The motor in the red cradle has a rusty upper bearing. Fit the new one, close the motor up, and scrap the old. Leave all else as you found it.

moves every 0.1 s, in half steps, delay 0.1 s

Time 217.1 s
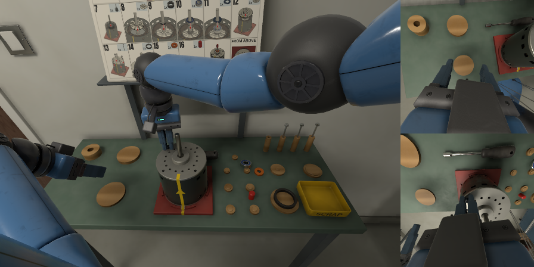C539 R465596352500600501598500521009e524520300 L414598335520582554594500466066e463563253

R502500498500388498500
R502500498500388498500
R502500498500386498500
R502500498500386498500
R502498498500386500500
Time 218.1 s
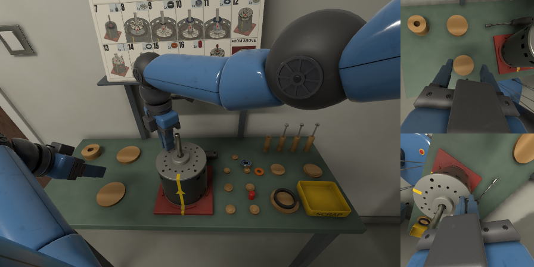C539 R465596352500600500426500568009e523518301 L414598335520582554594500466066e463563253

R502498500500386500500
R502498500500386500500
R502500500500386500500
R502500500500396500514
R500500500500436500509
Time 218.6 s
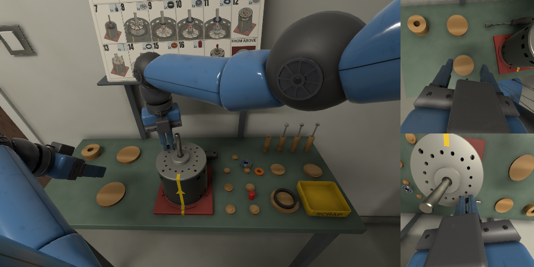C539 R465596352500600500406500465009e523519301 L414598335520582554594500466066e463563253

R500500500500478500500
hold
hold
R500498500
R500498500500508500500
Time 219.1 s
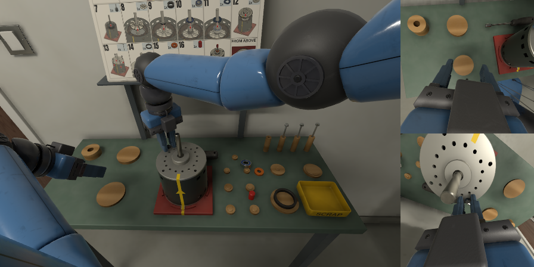C539 R465596352500600500420500440018e523518301 L414598335520582554594500466066e463563253

R500498500500548500500
R500498500500592500500
R500500500500610500500
R502500500500612500500
R500498500500614500500
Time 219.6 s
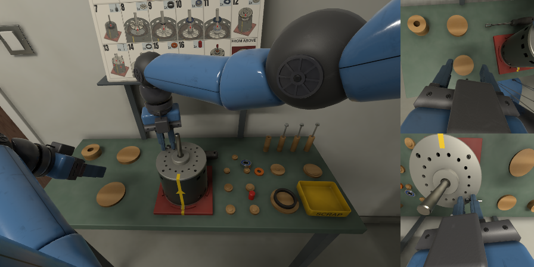C539 R465596352500600500401500484018e523518301 L414598335520582554594500466066e463563253

R500500498500614500500
R500500498500614500500
R502500500500612500500
R502498500500612500500
R502500500500614498500
